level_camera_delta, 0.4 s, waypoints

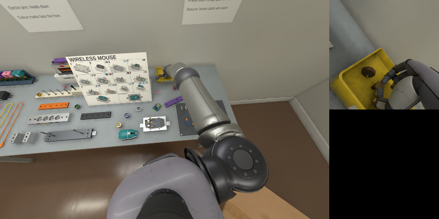R 0 673 619, -3 99 13, -20 -13 97, 4, tips 15 26 90, 16 49 92, 6 38 54, -8 35 49. Base. Head -20 64. Camera 685, 0 90 44, 100 0 0

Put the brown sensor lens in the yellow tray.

R499510500501500500496t501504498i500495498m500499501r500501499 B500500500
